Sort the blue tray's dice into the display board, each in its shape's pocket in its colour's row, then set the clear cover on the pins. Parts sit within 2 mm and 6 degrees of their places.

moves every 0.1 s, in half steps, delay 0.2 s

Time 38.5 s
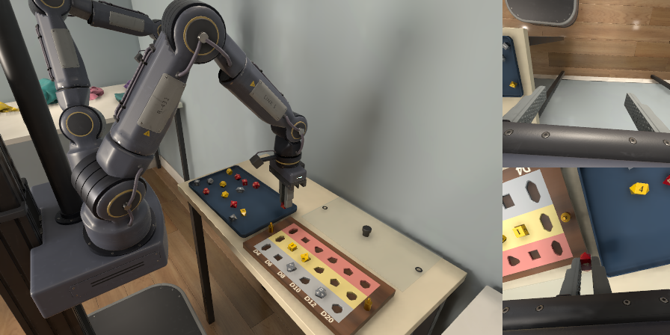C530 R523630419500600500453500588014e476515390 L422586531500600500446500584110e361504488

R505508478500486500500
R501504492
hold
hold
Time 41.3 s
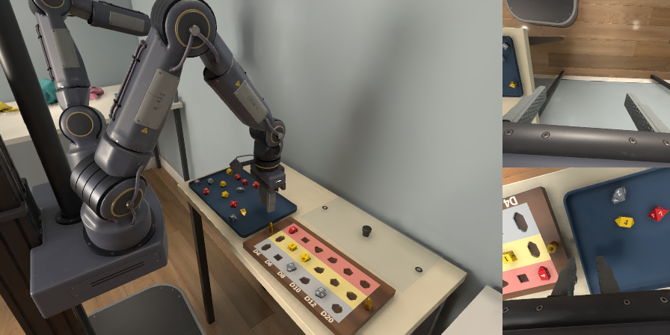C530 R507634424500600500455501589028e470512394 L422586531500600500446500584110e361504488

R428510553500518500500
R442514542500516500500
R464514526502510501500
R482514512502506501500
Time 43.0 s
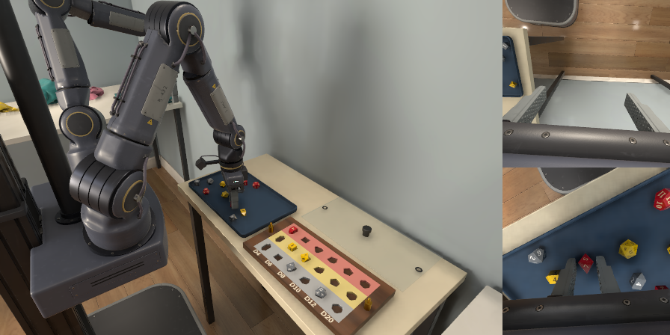C530 R484645442500600500474500597028e462516414 L422586531500600500446500584110e361504488

hold
hold
R501498498
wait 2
R499492497
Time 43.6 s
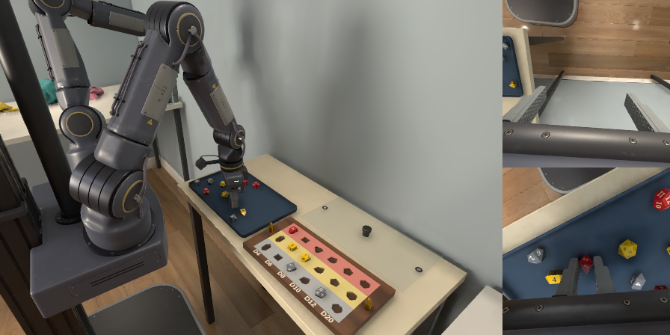C530 R484645442500600500474500597020e462516415 L422586531500600500446500584110e361504488

R499478497
R502464496500498500500
R505454494500494500500
R517452481500488500500
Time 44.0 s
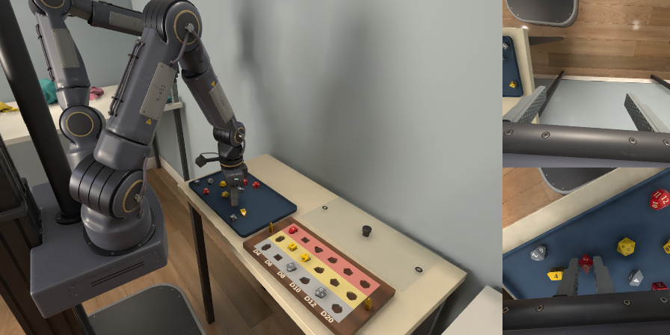C530 R484642442500600500474500596020e462515413 L422586531500600500446500584110e361504488

R535458465500482500500
R554470447500478500500
R568486436500478500500
R576498429500478500500
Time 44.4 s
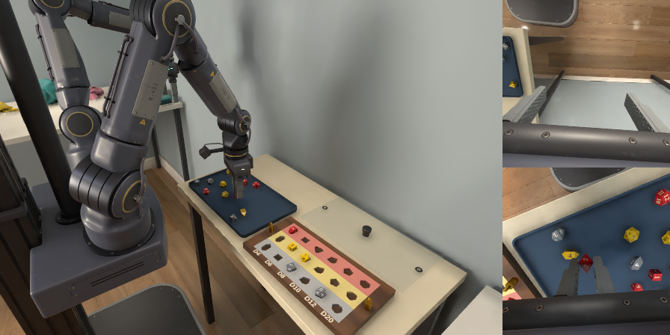C530 R489632437500600500463500593020e460510403 L421586531500600500446500584110e361504488

R576500427500478500500
R579500426500476500500
R579498426500476500500
R576500429499478497500
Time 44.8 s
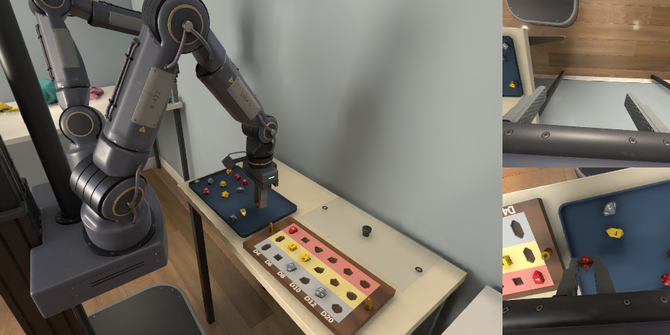C530 R506632422499600500448499585020e468511392 L422586531500600500446500584110e361504488

R576500427499478497500
R578500428500478500500
R576502427500476500500
R569506434500478500500
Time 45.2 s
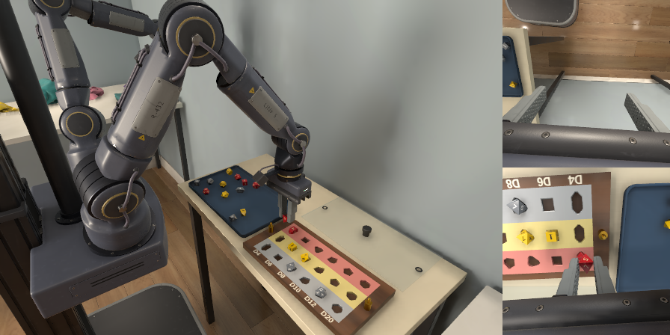C530 R524632406500600500434500575020e476514383 L422586531500600500446500584110e361504488

R557510446501480498500
R539514462499484497500
R523514477498488499500
R509510489500494500500
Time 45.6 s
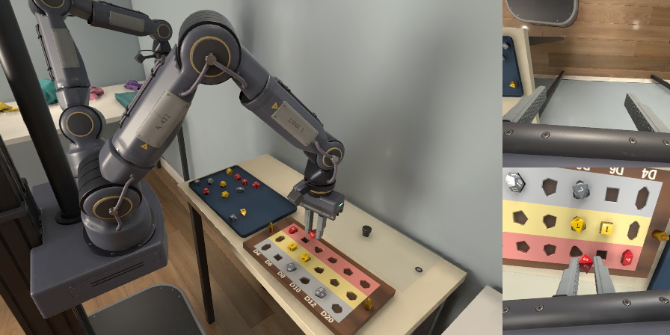C530 R538634393500600500423500564020e483520376 L422586531500600500446500584110e361504488

R502504496
hold
hold
R498510499504498495500
R498522499508496492500
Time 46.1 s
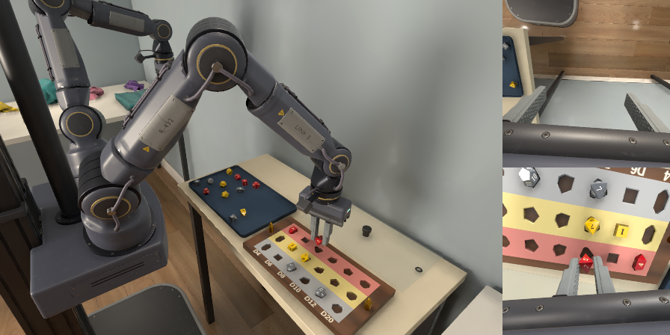C530 R540636391500600500420500561020e486522375 L422586531500600500446500584110e361504488

R498528499
R497526501
R498518499
R498508499501500498510
